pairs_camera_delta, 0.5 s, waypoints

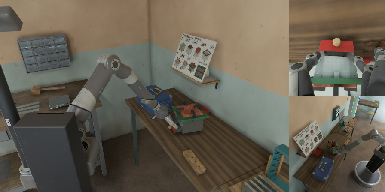R 204 184 1514, 66 59 46, -22 -43 87, 84, tips 0 -64 177, 30 114 165, 0 44 177, -30 114 165. Base. Camera 931, -5 -89 -45

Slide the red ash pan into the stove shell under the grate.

position x=-17 y=+33 z=-23 rotation rx=+0.8 ry=+2.6 rz=-4.6 grip=+22 thumb thumb_x=+0 thumb_y=-2 thumb_z=-2 index index_x=+0 index_y=+10 index_z=-8 middle middle_x=+0 middle_y=+20 middle_z=+1 ring ring_x=+0 ring_y=+11 ring_z=-9 | base forward=+0 left=+0 turn_left=+0.0
